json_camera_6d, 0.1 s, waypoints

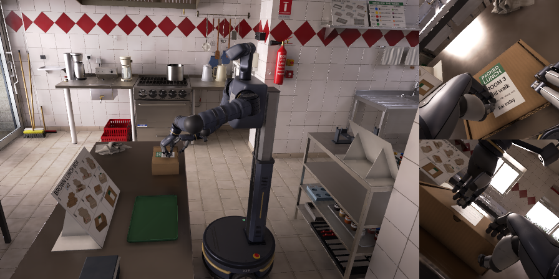R -215 66 1909, -57 81 13, -75 -45 -48, 47, tips 15 16 124, 21 78 125, 4 78 125, -12 78 121, -27 80 109. L -243 88 1792, 17 90 40, 98 -21 6, 0, tips 14 -43 123, 21 -52 126, 4 -52 125, -13 -51 122, -28 -53 110. Base. Camera 1740, 3 -92 -38
{"right": {"position": [-0.215, 0.066, 1.909], "rotation": [0.335, 0.373, -0.865, -0.751, -0.448, -0.484], "gripper": 0.047, "thumb": [0.015, 0.016, 0.124], "index": [0.021, 0.078, 0.125], "middle": [0.004, 0.078, 0.125], "ring": [-0.012, 0.078, 0.121], "little": [-0.027, 0.080, 0.109]}, "left": {"position": [-0.243, 0.088, 1.792], "rotation": [-0.132, -0.377, 0.917, 0.977, -0.207, 0.055], "gripper": 0.000, "thumb": [0.014, -0.043, 0.123], "index": [0.021, -0.052, 0.126], "middle": [0.004, -0.052, 0.125], "ring": [-0.013, -0.051, 0.122], "little": [-0.028, -0.053, 0.110]}, "base": [0.000, 0.000, 0.000]}

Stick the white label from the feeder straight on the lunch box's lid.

{"right": {"position": [-0.215, 0.072, 1.912], "rotation": [0.335, 0.367, -0.868, -0.754, -0.448, -0.481], "gripper": 0.044, "thumb": [0.015, 0.016, 0.124], "index": [0.021, 0.078, 0.125], "middle": [0.004, 0.072, 0.125], "ring": [-0.012, 0.077, 0.121], "little": [-0.027, 0.081, 0.109]}, "left": {"position": [-0.216, 0.066, 1.783], "rotation": [-0.131, -0.375, 0.918, 0.976, -0.210, 0.054], "gripper": 0.000, "thumb": [0.014, -0.045, 0.123], "index": [0.021, -0.050, 0.125], "middle": [0.004, -0.051, 0.125], "ring": [-0.013, -0.051, 0.122], "little": [-0.028, -0.053, 0.110]}, "base": [0.000, 0.000, -0.001]}
